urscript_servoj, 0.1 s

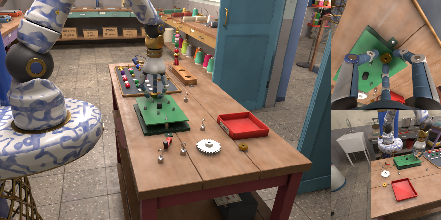R joints -24 28 2 113 -1 40 15, 436 189 909, -1 1 -100, 98 21 -1, 38, tips 0 -27 146, 23 13 146, -23 14 146. Torso joints 545. Base. Camera 219 -740 1300, 25 87 -44, 96 -27 2
servoj([-0.4259, 0.4800, 0.0384, 1.9702, -0.0104, 0.6962, 0.2601])
rq_move(187)
set_thumb([0.000, -0.027, 0.146])
set_index([0.023, 0.013, 0.146])
set_middle([-0.023, 0.014, 0.146])
set_torso([0.545])
set_base([0.000, 0.000, 0.0000])

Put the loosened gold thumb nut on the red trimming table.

servoj([-0.5251, 0.4764, -0.0852, 1.9758, 0.0798, 0.6914, 0.6947])
set_middle([-0.024, 0.014, 0.146])
set_base([0.000, 0.000, 0.0001])
